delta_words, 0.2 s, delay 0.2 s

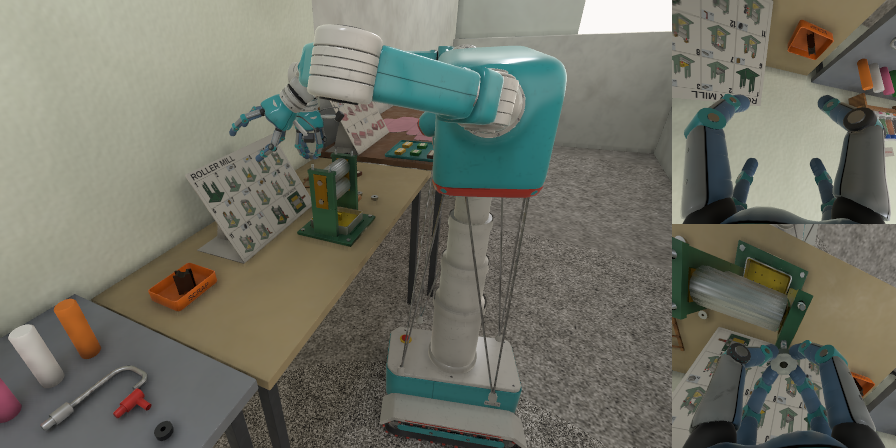R -91 340 1024, -1 100 0, -79 0 -62, 21, tips 0 -17 122, 17 0 122, 0 17 122, -17 0 122. L -212 237 845, -77 63 7, 37 54 -76, 96, tips 0 55 123, 55 0 123, 0 -55 123, -55 0 123. Base. Camera 619, -3 49 87, 100 6 0

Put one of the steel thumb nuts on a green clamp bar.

R down 10 close 15t500511495i482500490m500485492r518500490 L open 1t500501500i500500500r499500500 B500500500
